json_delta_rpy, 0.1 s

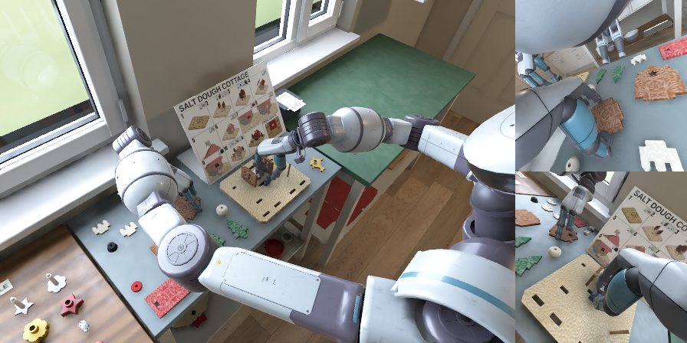R 673 -57 78, -3 4 -100, 96 29 -2, 21, tips 22 37 153, 30 79 155, 5 78 154. L 814 209 19, -7 -4 -100, 86 51 -8, 48, tips 24 -20 139, 32 -123 156, 9 -54 93. Base. Camera 226 533 926, 42 -50 -75, -72 -69 6

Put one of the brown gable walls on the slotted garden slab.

{"left": {"position": {"x": -0.1, "y": 0.0, "z": 3.6}, "grip": 0.39}}
